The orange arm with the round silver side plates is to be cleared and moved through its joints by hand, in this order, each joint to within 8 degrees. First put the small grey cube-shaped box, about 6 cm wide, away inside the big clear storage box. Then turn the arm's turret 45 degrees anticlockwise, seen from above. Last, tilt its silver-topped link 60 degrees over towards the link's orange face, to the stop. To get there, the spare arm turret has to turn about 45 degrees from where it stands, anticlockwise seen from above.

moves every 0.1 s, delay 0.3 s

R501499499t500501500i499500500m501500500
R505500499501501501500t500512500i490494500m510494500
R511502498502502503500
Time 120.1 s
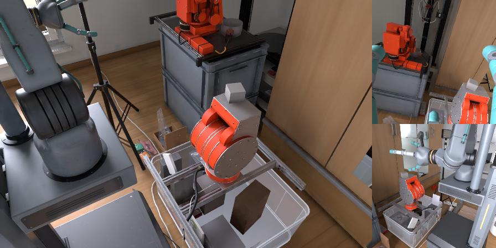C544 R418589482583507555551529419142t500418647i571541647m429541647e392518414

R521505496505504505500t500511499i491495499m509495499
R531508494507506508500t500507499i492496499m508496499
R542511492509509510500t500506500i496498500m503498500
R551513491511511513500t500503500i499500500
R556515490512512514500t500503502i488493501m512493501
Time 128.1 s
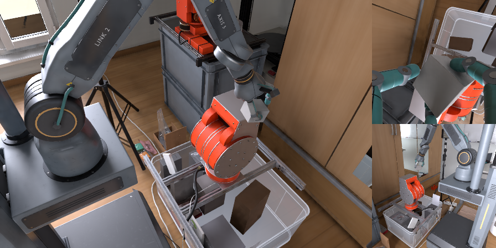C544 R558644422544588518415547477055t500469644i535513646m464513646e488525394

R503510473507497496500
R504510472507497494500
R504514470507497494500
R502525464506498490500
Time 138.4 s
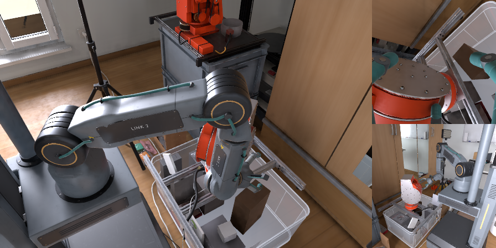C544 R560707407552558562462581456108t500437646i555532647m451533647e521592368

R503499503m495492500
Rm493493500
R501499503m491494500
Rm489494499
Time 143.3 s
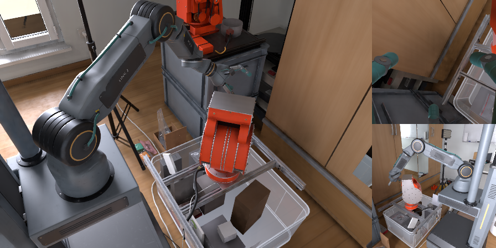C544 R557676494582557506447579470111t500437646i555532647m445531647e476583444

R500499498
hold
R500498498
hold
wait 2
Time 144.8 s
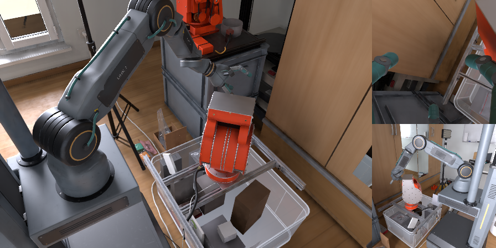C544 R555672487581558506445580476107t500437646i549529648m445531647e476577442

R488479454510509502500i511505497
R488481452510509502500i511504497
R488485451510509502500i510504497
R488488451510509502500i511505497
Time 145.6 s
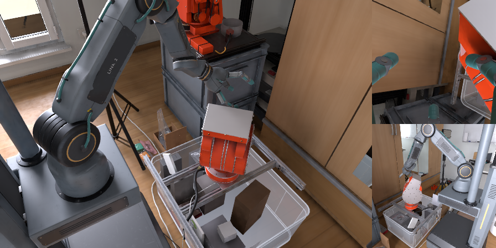C544 R549659460580559505441580505107t500437646i550529647m445531647e473556426

R489506459510509502500
R491507466508507502500i512509497
R493507473506506501500i511510497
R495507479505504501500
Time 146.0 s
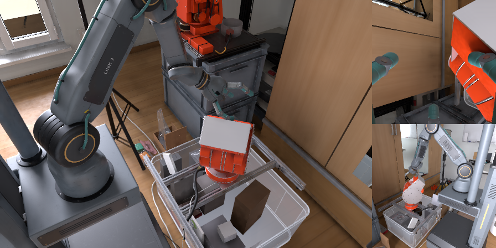C544 R545659445579561504440577521110t500437647i555529646m445531647e473550419

R495507483503503501500i512511497
R496507485502502501500
R496507487i511512498
hold
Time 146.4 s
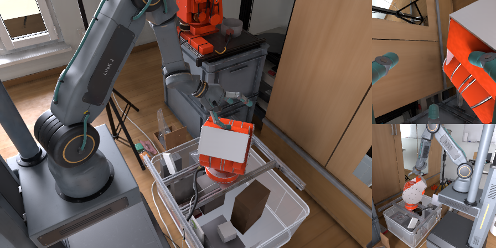C544 R543661437579561504441575530110t500437646i555529646m445531647e474549415

R498504495i509511498
hold
hold
Ri512513497
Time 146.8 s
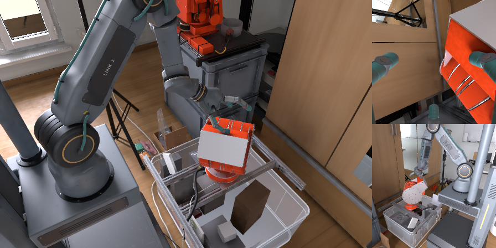C544 R542662434579561504441574531110t500437646i555530647m445531647e475549414

hold
R499499498t500488500i524520493m490506499
R498493498t500481500i533525489m484510499
R494483497m486509500
R490472497i531523487m492505500
R484462496500501500500t500497500i528520485
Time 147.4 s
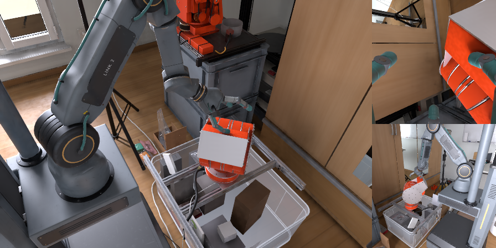C544 R542662434579562503441574531118t500431647i555531648m440534647e475549414

R478452497t500499500
R470446497t500501500i510505493
R465445498t500501500i491491507
R463450498i485487510
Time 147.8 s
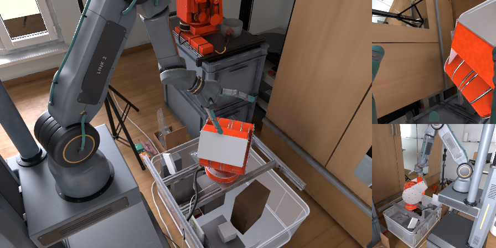C544 R540654433579562504441574531142t500417646i577549643m429541647e469543410

R466456498i486488509
R472465499
R479474499
R487484499500500501500
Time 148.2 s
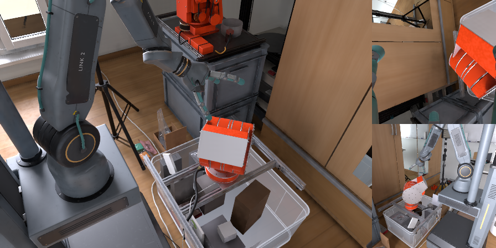C544 R528635432579561503441574532142t500418646i576545644m429541647e453532399

R493491499
hold
hold
hold
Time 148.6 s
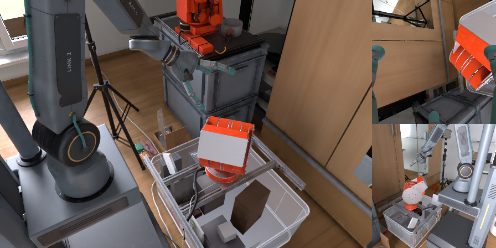C544 R521627432579561503441574532142t500418647i572541646m429541647e443527390

hold
hold
R501500500
hold
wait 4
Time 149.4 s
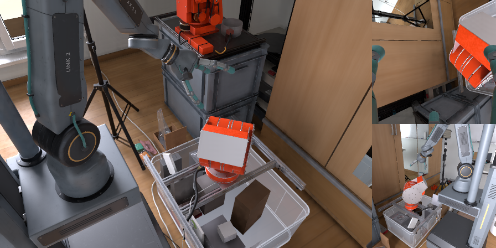C544 R520626432579562503441574532142t500418647i572541646m429541647e442527389

hold
hold
hold
hold
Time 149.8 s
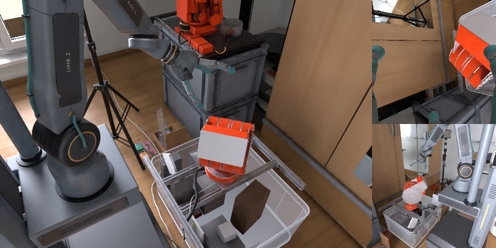C544 R520626432579562503441574532142t500418647i572541646m429541647e442527390

hold
hold
hold
hold
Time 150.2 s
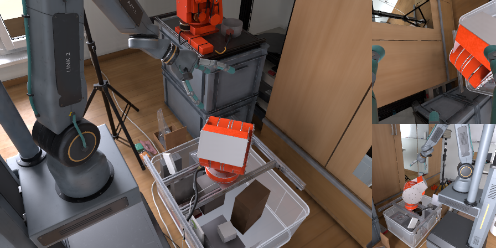C544 R520626432579562503441574532142t500418647i572541646m429541647e442527390

done
